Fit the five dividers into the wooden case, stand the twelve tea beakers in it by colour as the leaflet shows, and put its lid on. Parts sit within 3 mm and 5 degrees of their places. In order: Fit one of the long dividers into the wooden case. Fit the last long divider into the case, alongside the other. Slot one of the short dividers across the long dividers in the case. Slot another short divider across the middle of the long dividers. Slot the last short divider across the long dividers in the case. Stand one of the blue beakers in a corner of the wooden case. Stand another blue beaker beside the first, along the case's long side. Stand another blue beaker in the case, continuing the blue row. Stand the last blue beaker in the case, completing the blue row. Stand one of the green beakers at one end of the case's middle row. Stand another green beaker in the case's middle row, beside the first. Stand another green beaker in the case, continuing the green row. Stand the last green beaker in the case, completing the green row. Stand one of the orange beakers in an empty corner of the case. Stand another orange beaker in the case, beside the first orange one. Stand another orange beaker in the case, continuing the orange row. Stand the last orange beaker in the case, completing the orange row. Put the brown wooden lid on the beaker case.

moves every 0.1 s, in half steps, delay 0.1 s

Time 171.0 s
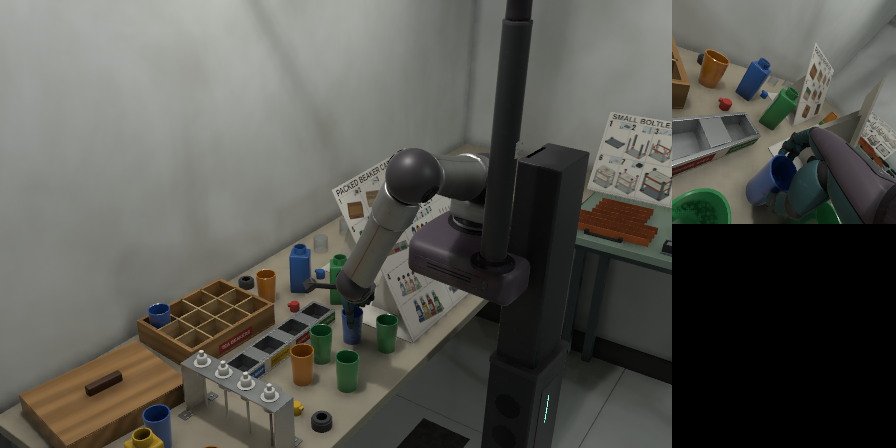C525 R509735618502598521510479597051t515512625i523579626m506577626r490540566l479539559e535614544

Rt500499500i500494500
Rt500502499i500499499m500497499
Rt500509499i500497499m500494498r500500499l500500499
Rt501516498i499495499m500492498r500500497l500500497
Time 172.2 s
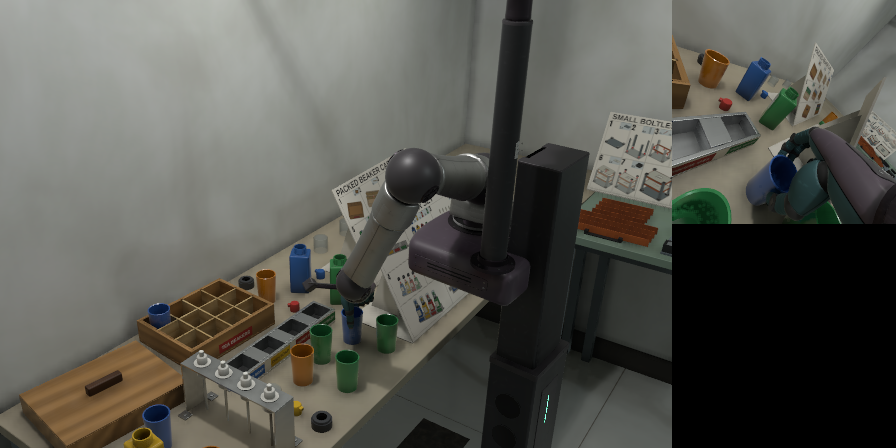C525 R509735618502598521510479597046t515514625i524575625m506575625r490541559l479540553e535614544

R502476501r499501498l500501499
R499454502500498500500
R495438503
R482430503500494500500r500501499l500501499
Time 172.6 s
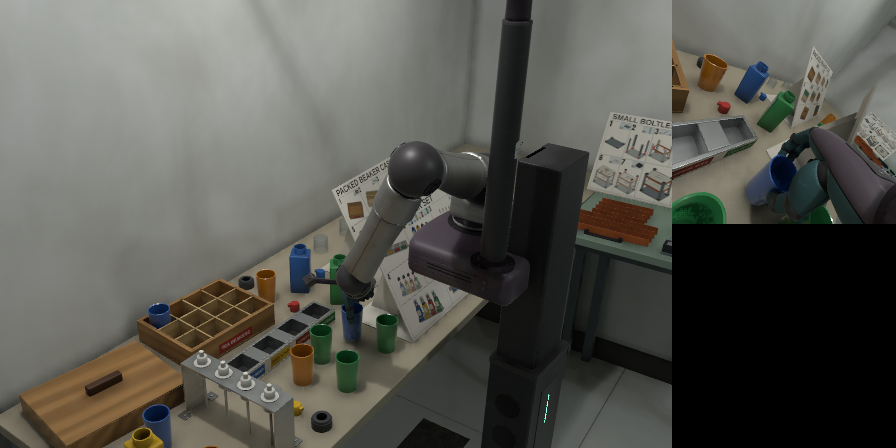C525 R509731618502598521509479597046t515513625i524575625m506575625r490542557l479541552e536611545

R465432506500490500500e516442523
R439438509500480500500e508454523
R413446512500470500500e500468521
R394454515500460500500e496482515
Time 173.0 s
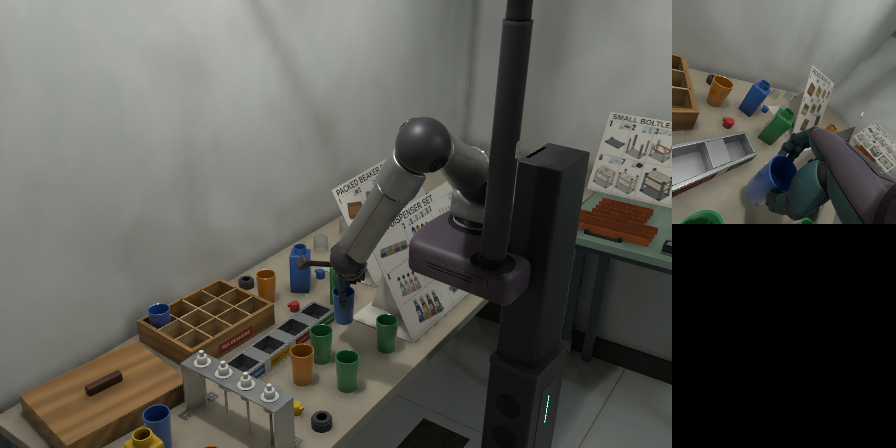C525 R502719619501598520502479598046t515513625i524575625m506575625r490542556l478541551e539601548

R389464516502454501500e490496512
R394472515501452502500
R402478515499450502500
R407482512499450502500
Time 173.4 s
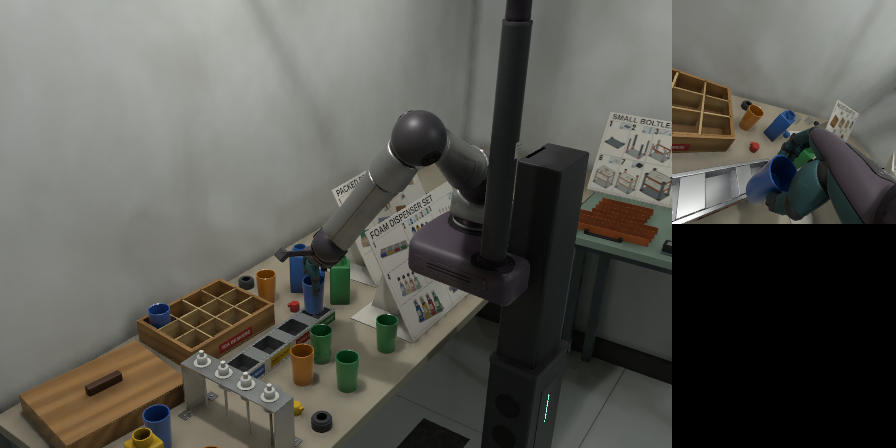C525 R484714621496598520477479595046t515513625i524575625m506575625r490542556l478541551e537599551

R411486512499450502500
R413488512499452502500
R415490513499452502500
R418490511499450502500
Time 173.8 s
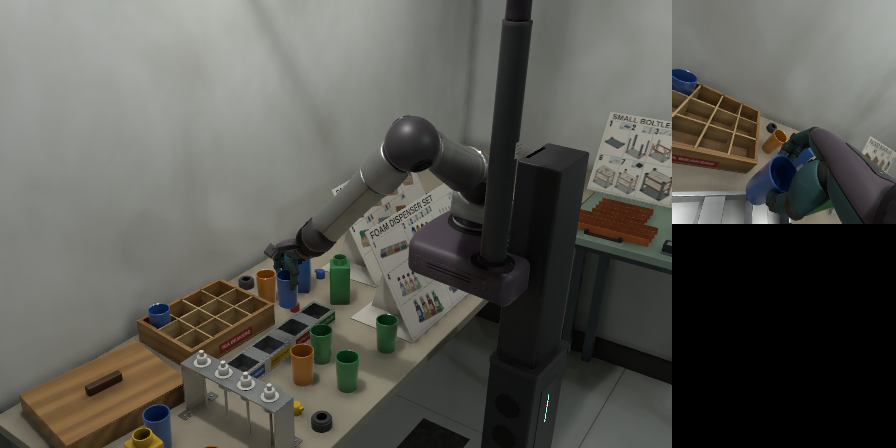C525 R468711623490598518451480585046t515513625i524575625m506575625r490542556l478541551e534602551

R419492512500450500500
R419492512500450500500
R419494512499450502500
R419494514499450502500e462574495
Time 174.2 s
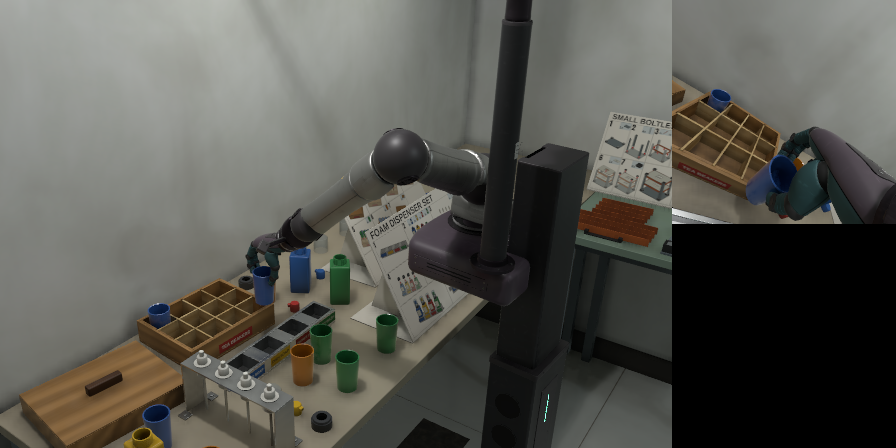C525 R454710625486598514429480568046t515513625i524575625m506575625r490542556l478541551e529608551

R418496511499450502500e454574507
R416496511499452502500e451564519
R413496512499452502500e444556536
R411496514499450502500e440548549
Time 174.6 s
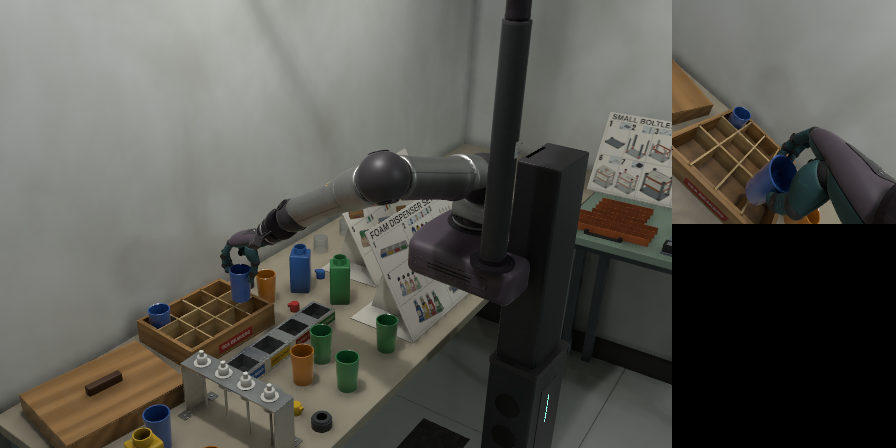C525 R439710627482598510413480545046t515513625i524575625m506575625r490542556l478541551e522619552

R408494515499450502500e436544561
R402496515499450502500e435538573
R391496516499450502500e433536587
R389498516498454501500e434536597
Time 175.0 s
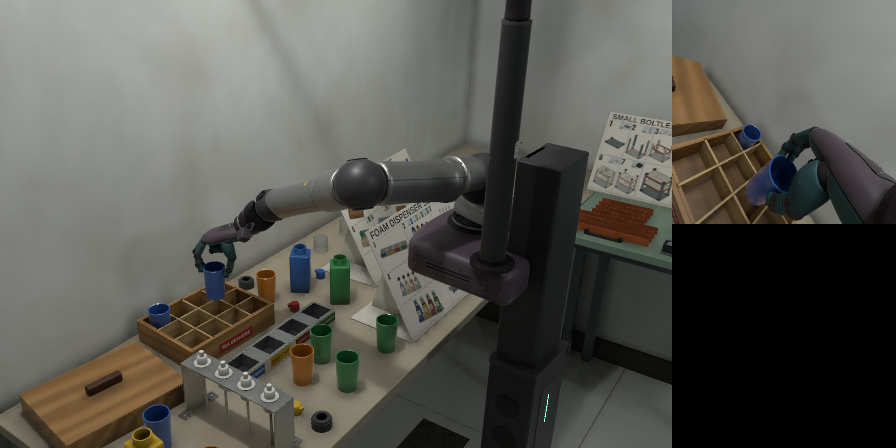C525 R422709629480598505404480518046t515513625i524575625m506575625r490542556l478541551e512626562

R394498515498458501500
R411498514498466501500
R433496508499476502500
R457496504499486502500
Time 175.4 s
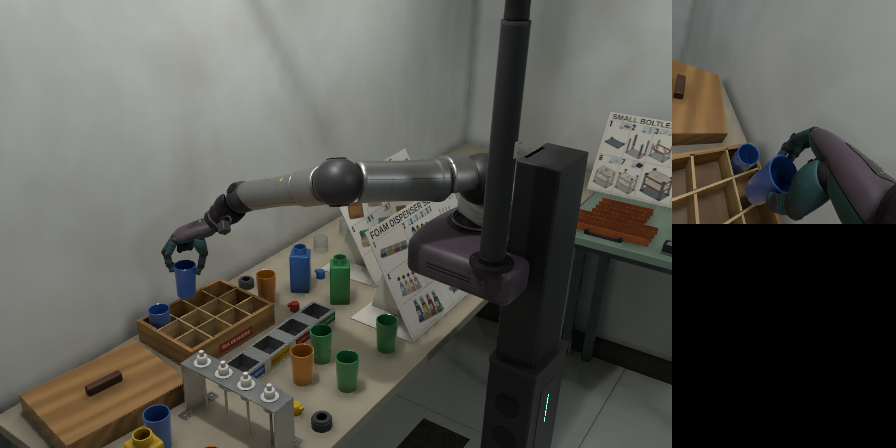C525 R405709631480598499402480495046t515513625i524575625m506575625r490542556l478541551e502631578

R479498500
hold
hold
hold
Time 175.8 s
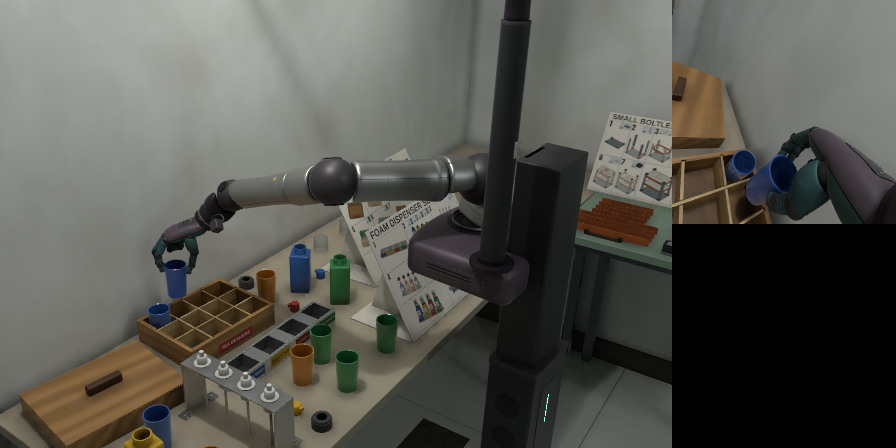C525 R400709632480598498403479491046t515513625i524575625m506575625r490542556l478541551e499633583

hold
hold
R504496501
hold
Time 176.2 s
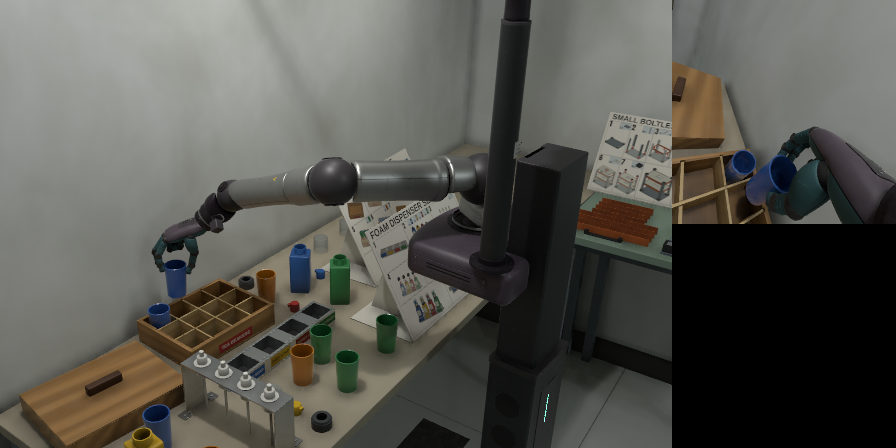C525 R400709632479598498403479491046t515513625i524575625m506575625r490542556l478541551e499633583

hold
R504514499501500496500
R502534499500500492500
R502556499
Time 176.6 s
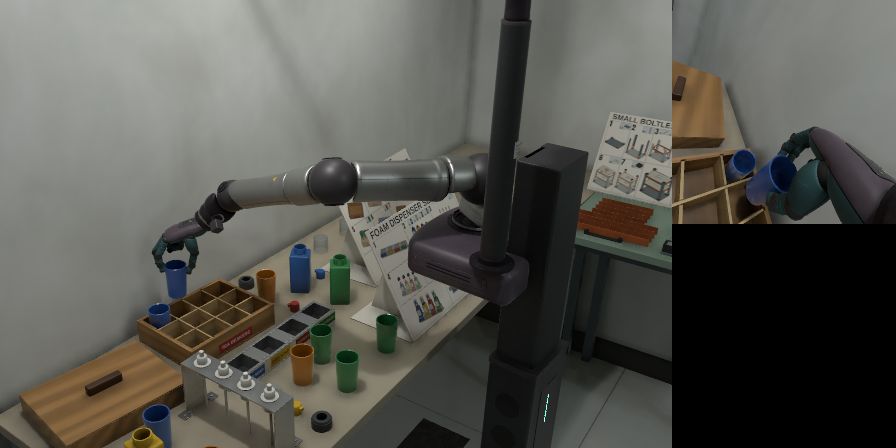C525 R401710632480598499402480491046t515513625i524575625m506575625r490542556l478541551e499633583

R502570499t500517497e489548516
R504578499e493556510
R504580499
R504570501500500500500
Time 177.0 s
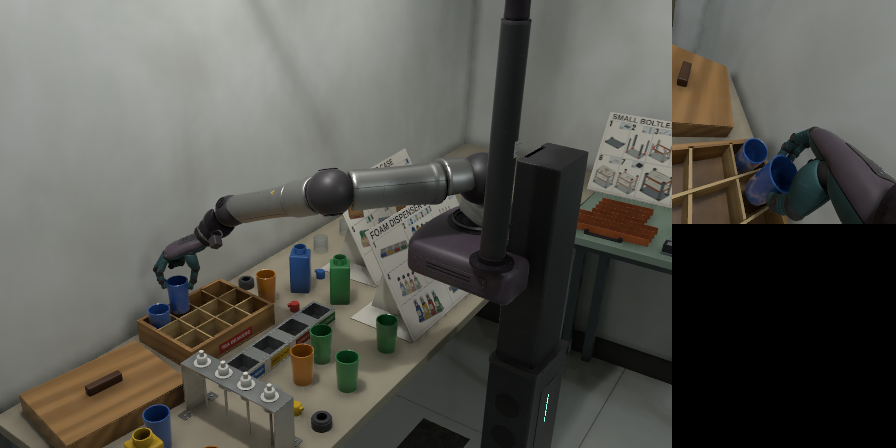C525 R401722631483599498402483491046t515514624i524575625m506575625r490542556l478541551e498640585

R504558501
R504540501
R504528499
hold
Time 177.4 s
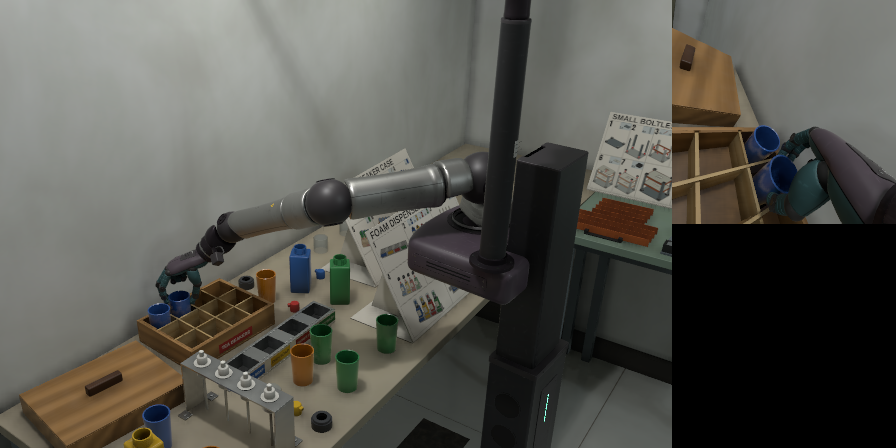C525 R401732632483599498402483491046t515514624i524575625m506575625r490542556l478541551e497647588

hold
hold
R502498501
hold
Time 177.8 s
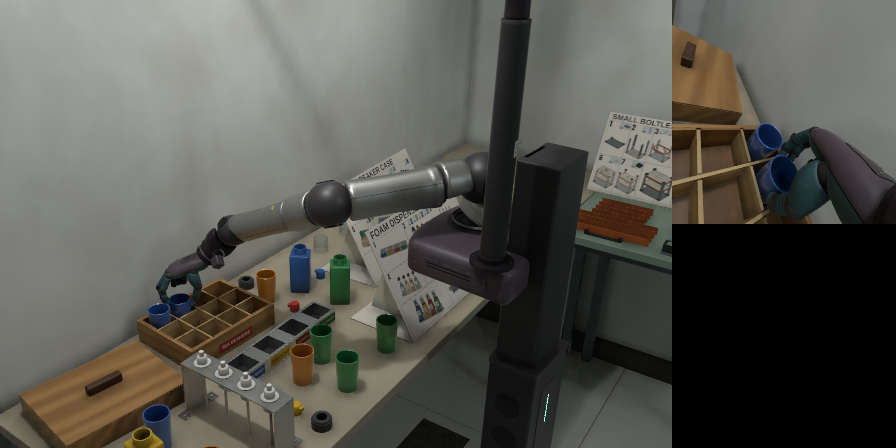C525 R401734631483599498402483491046t515514624i524575625m506575625r490542556l478541551e497648588

hold
Rt500509499i500496499m500496499
Rt500501500i500500501m500499500
Rt500498500i500502500m500502500
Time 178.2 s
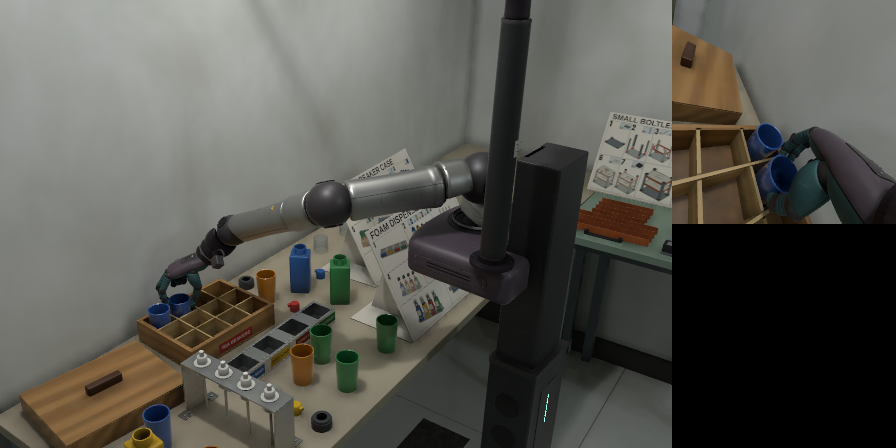C525 R401734632483599498402483491047t515513624i524575625m506575625r490542556l478541551e497648588

Rt500496500i500504500m500504500
Rt500496500i500504500m500505500
Rm500503500
Rt500501500i500503500m500503500r500498503l501498502
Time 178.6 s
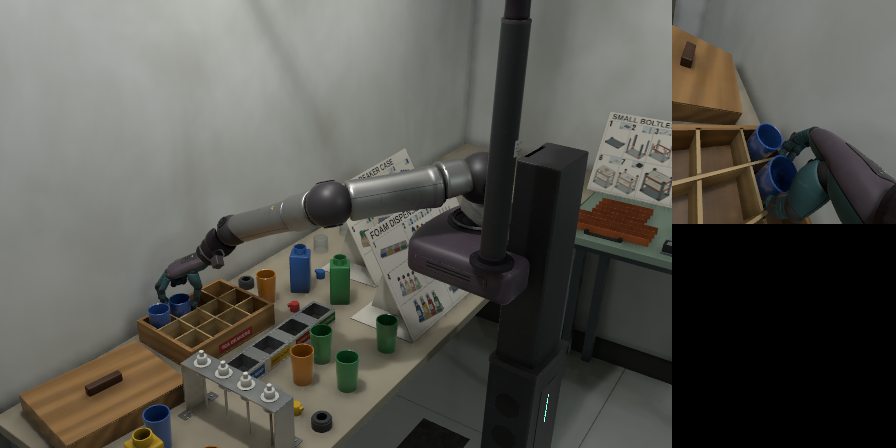C525 R401734632483599498402483491056t515509624i524579626m506580625r490542556l478541551e497648588

Rr500498506l501498505
Rt500503500r500498506l501498505
Ri500501500r500500503
R504490499r500500502l500500502
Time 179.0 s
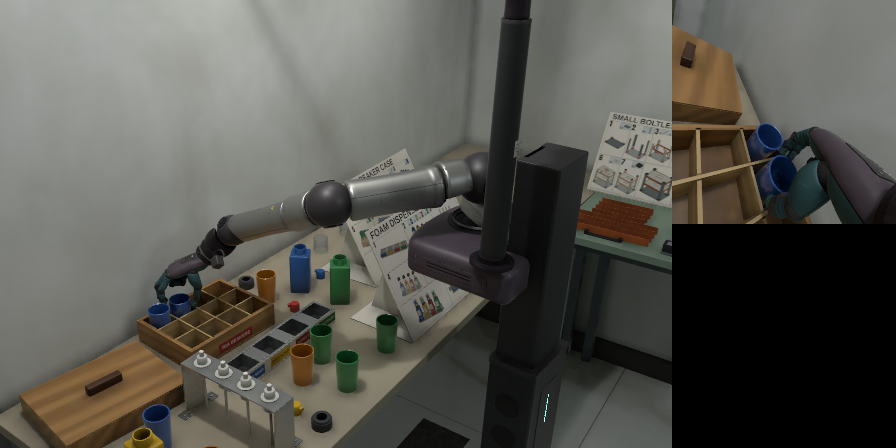C525 R401734632483599498402483491056t515510624i524582626m506582625r490540562l479539556e497648588

R502474499r500500502l500500502
R501458496r500500502
R499448489r500500502l500500502e502474486
R492444471501498498500
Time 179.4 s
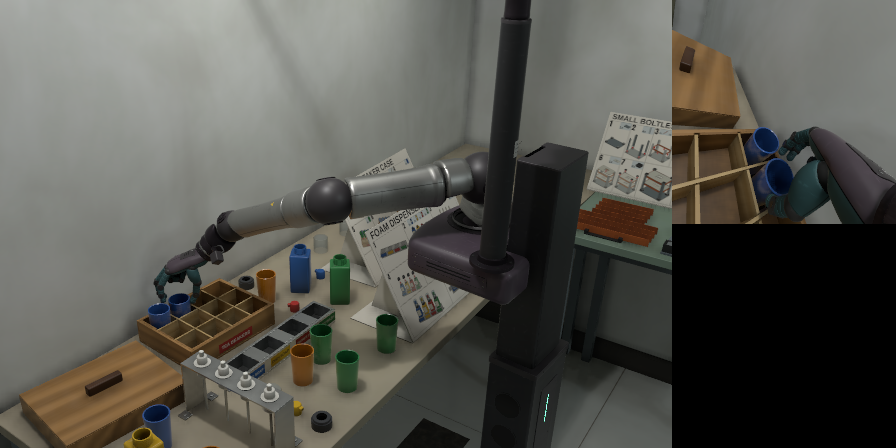C525 R400730631483599498402483491056t515511624i524582626m506582625r490540564l479539558e497646588

R484444447501496498500
R473446421501494498500
R467452399501492496500e515488463
R464460381501490496500r500500501e513498464
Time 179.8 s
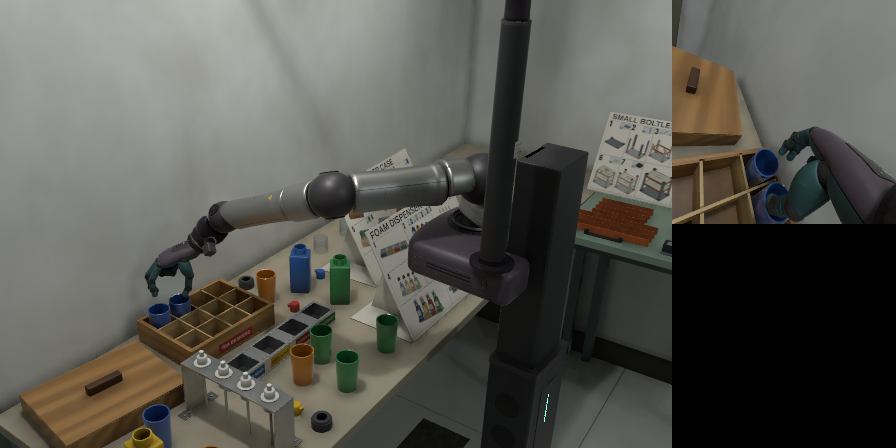C525 R397721622484599498402484489056t515511624i524582626m506582625r490540565l478539559e499641583

R467468372502488494500e512506466
R472476369502486494500e508510473
R477480366500484494500e511512476
R485484364502484494500e510516474
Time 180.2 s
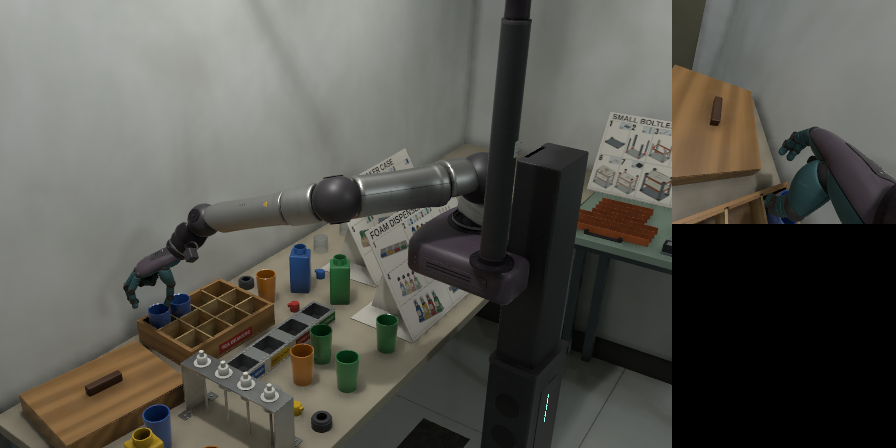C525 R391716601488599498402488482056t515511624i524582626m506582625r490540566l478539559e501640577

R494486363502482494500e512518472
R505490362502482492500
R517494363502482492500
R527494364502482492500
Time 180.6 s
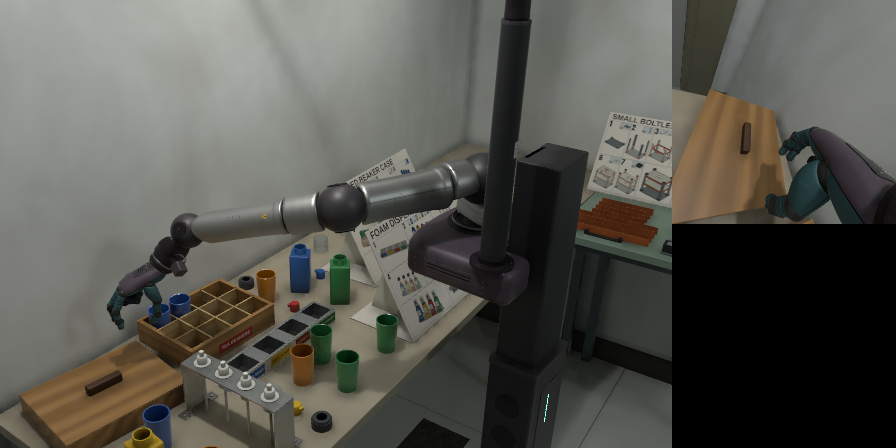C525 R390714578493600498404492472056t515511624i524582626m506582625r490540566l478539559e503643573

R535496364502482494500
R545498367502484494500
R552502371502486494500
R557506375502486494500
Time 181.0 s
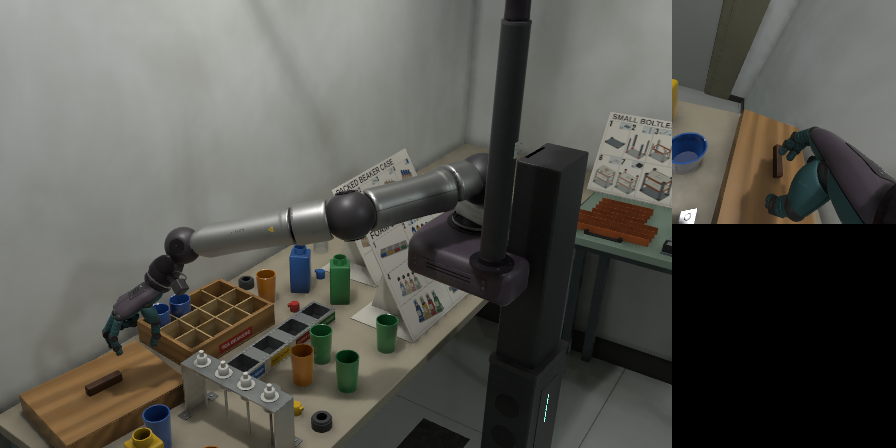C525 R396714555497600499407496462056t515511624i524582626m506582625r490540566l478539559e507643565

R561512378502488494500
R558518394501490496500
R546522420
R532522449501496498500
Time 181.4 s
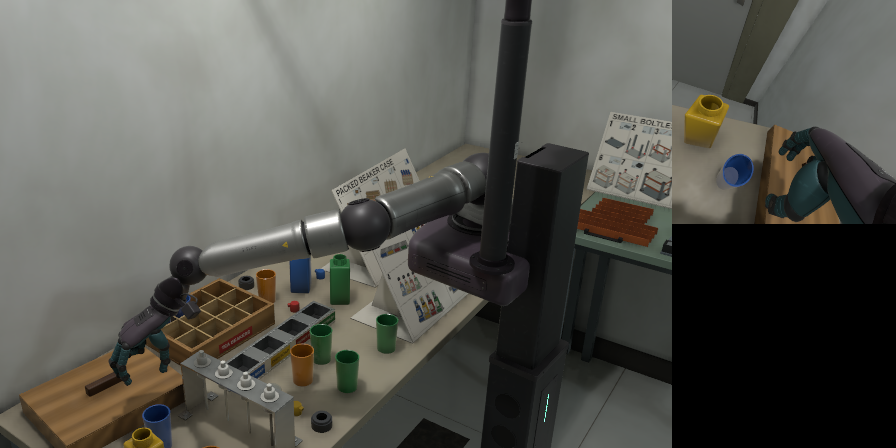C525 R405717535500600500410500456056t515511624i524582626m506582625r490540566l478539559e514644556

R520520473
R513518485
R509514492
R505508497
